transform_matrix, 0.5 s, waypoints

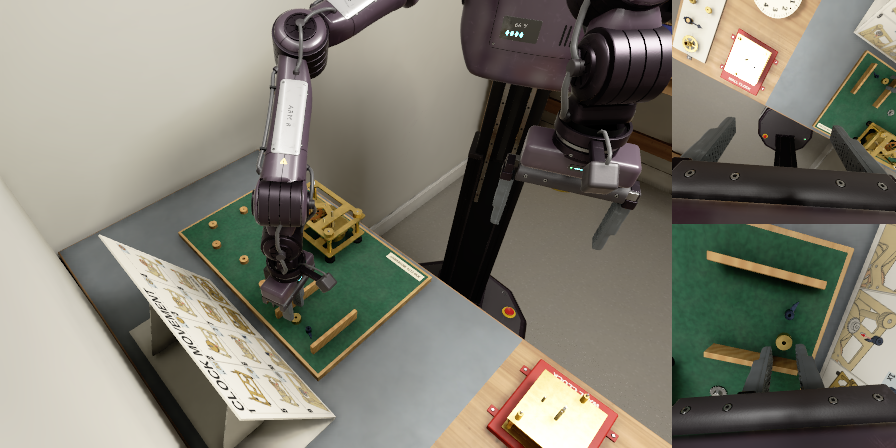R 569 -309 60, 0 0 -100, 99 -10 0, 26. L 540 62 407, 0 0 -100, 0 -100 0, 110. Base. Camera 999 -26 811, -64 -28 -71, -38 92 -2
right matrix: 0.104 0.995 -0.004 0.569 0.995 -0.104 0.001 -0.309 0.000 -0.004 -1.000 0.060; gripper: 0.026
left matrix: 1.000 0.000 0.000 0.540 0.000 -1.000 0.002 0.062 0.000 -0.002 -1.000 0.407; gripper: 0.110
base: 0.000 0.000 0.000

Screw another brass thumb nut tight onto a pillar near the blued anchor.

right matrix: 0.094 0.996 0.001 0.569 0.996 -0.094 0.001 -0.306 0.001 0.001 -1.000 0.030
left matrix: 1.000 0.000 -0.001 0.540 0.000 -1.000 0.002 0.062 -0.001 -0.002 -1.000 0.407
